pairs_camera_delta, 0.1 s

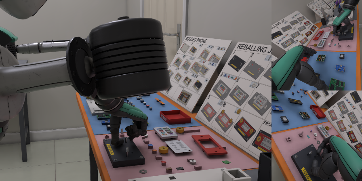R -21 141 861, 3 96 27, 73 -21 66, 11, tips 18 27 107, 18 63 107, 7 43 73, -10 40 64, -22 39 58. L -66 13 1100, 7 99 -8, -79 11 60, 96, tips 15 12 123, 21 -106 124, 4 -106 125, -13 -107 122, -28 -104 102. Base. Camera 335, 0 -98 -21

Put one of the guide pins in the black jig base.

R: position x=-2 y=-24 z=+1 rotation rx=+0.1 ry=+0.0 rz=-0.1 grip=+1 thumb thumb_x=+0 thumb_y=+1 thumb_z=+0 index index_x=+0 index_y=+0 index_z=+0 middle middle_x=+0 middle_y=+0 middle_z=+1 ring ring_x=+0 ring_y=+0 ring_z=+1 little little_x=+0 little_y=+0 little_z=+0 | L: position x=+0 y=+0 z=+0 | base forward=+0 left=+0 turn_left=+0.0
